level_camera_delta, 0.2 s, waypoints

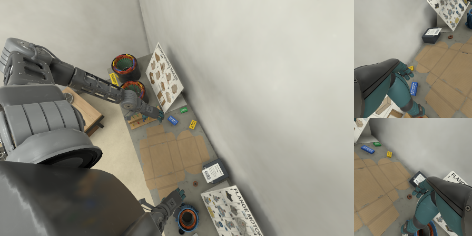R -31 836 -97, -8 99 -7, 81 11 58, 80, tips 15 -1 125, 21 94 125, 4 95 125, -12 95 122. L -145 835 315, -10 99 1, -99 -10 8, 79, tips 15 0 124, 21 -94 125, 4 -94 125, -12 -95 122. Base. Head 55 69. Camera 1060, 0 93 36, 100 0 0

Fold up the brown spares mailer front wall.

R504542503500500500500t500500500i500500500m500500500r500500500 L506543502500501500499t500500500i500500500m500501500r500500500 B500500500
